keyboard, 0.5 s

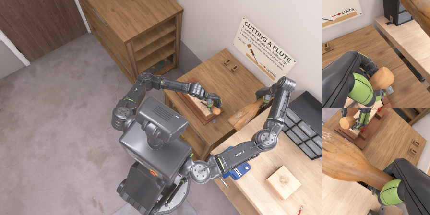R 531 1186 552, 19 91 -36, -55 40 73, 0, tips 15 46 121, 22 49 125, 4 42 121, -12 47 122, -27 48 108. L 295 1295 580, 18 90 -39, -87 -3 -49, 32, tips 15 -21 124, 20 -69 125, 4 -68 125, -12 -64 121, -27 -65 109. Base. Camera 2278, -2 91 42, 100 2 0

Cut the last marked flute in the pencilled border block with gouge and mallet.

R> a13 f16 w22 i3 e4 L> f1 x15 ring -1 -1 1
